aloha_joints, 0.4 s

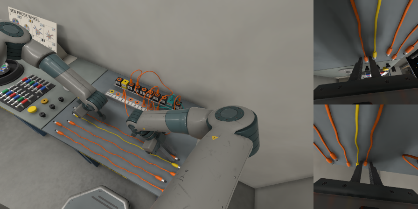R joints 90 21 -127 109 -102 101 1, 509 -276 17, 1 -71 -70, 100 1 0, 23. L joints 90 23 -127 109 -104 101 0, 510 290 17, 1 71 -70, -100 1 0, 24. Torso joints 721. Base. Camera 263 -250 682, 58 20 -79, 42 -90 8
[1.571, 0.397, -2.209, 1.905, -1.812, 1.764, 0.002, 0.19, 1.577, 0.361, -2.215, 1.898, -1.787, 1.755, 0.022, 0.18, 0.721, 0.000, 0.000, 0.000]

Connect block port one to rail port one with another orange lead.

[1.571, 0.400, -2.208, 1.906, -1.814, 1.760, 0.000, 0.00, 1.576, 0.361, -2.215, 1.896, -1.786, 1.754, 0.020, 0.00, 0.721, 0.000, 0.000, 0.000]
